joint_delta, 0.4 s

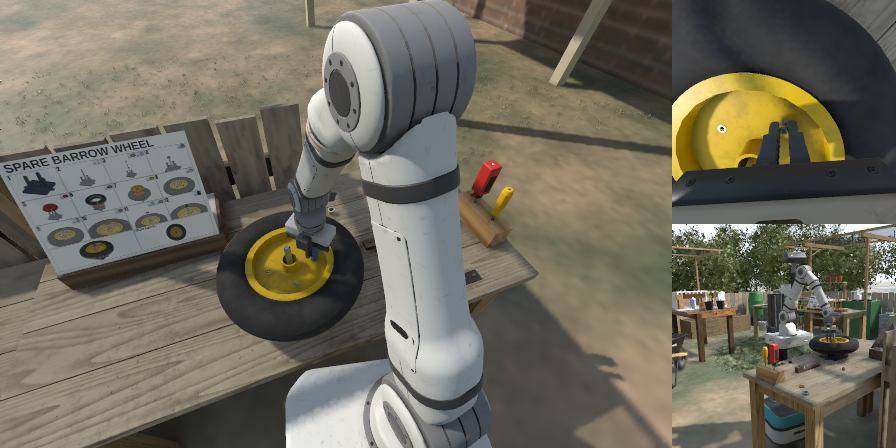R joints -20 22 128 1 28 51, 445 145 132, 3 2 -100, -53 -85 -3, 10. Torso joints 528. Base. Head -7 49. Camera 1 140 757, 65 -8 -75, -13 -99 0

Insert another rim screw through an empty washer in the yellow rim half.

R500508502500490500497
